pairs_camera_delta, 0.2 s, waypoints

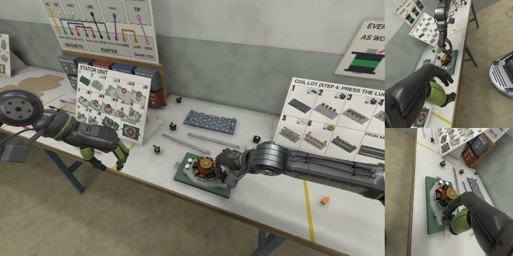R 107 169 592, -1 75 66, -58 -54 61, 14, tips 16 30 124, 24 54 125, 7 64 128, -9 40 60, -21 40 54. L -217 100 456, -1 76 65, -96 17 -21, 24, tips 15 -27 124, 24 -66 125, 6 -66 126, -10 -41 66, -21 -39 60. Base. Head 6 41. Camera 1382, 0 -75 -66

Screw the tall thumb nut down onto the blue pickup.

R: position x=+4 y=+1 z=+0 rotation rx=-0.1 ry=+18.8 rz=+16.4 grip=-14 thumb thumb_x=+0 thumb_y=+7 thumb_z=-2 index index_x=-2 index_y=-6 index_z=-2 middle middle_x=-2 middle_y=-16 middle_z=-7 ring ring_x=+0 ring_y=+0 ring_z=-1 little little_x=+0 little_y=+0 little_z=-1 | L: position x=+0 y=+0 z=+0 rotation rx=+0.1 ry=-0.1 rz=+0.0 grip=+1 thumb thumb_x=+0 thumb_y=+1 thumb_z=+0 ring ring_x=+0 ring_y=+0 ring_z=-1 little little_x=+0 little_y=+0 little_z=+0 | base forward=+0 left=+0 turn_left=+0.0 | head pan=+0.1 tilt=+0.0
